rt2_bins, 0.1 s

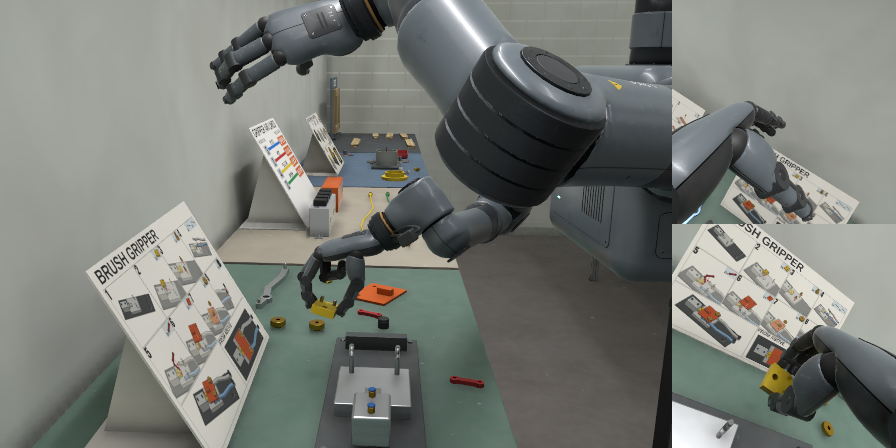R 466 -150 133, 24 4 -97, 95 -19 23, 33, tips 17 22 123, 26 71 124, 6 71 124, -13 42 57. L 540 2 500, 49 -68 -55, -80 -60 4, 96, tips 17 13 122, 29 -106 123, 6 -107 125, -18 -107 121. Base. Camera 444 855 505, 1 -97 -23, -100 -1 0

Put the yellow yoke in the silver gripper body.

0 119 144 124 127 136 132 207 128 128 128 128 128 128 128 128 128 128 128 128 128 128 128 128 128 128 0 128 128 128 128 128 128 128 128 128 128 128 128 128 128 128
